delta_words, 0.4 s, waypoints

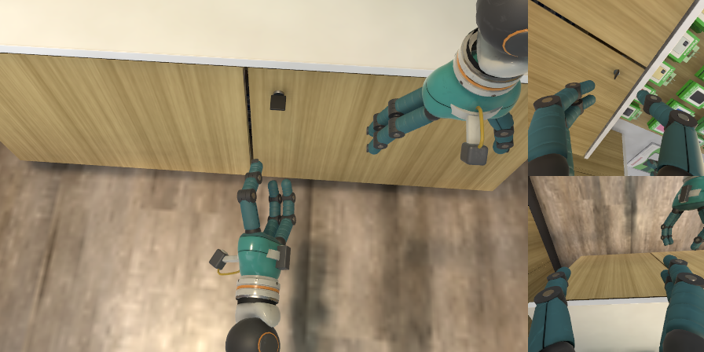R 199 579 279, 0 100 0, -100 0 7, 126, tips 0 -75 146, 12 74 147, -12 74 147. L 0 750 297, 9 -1 100, -44 -90 3, 59, tips 0 39 146, 12 -37 147, -12 -37 147. Camera 1161, -1 93 38, 100 1 0

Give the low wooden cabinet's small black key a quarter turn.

done
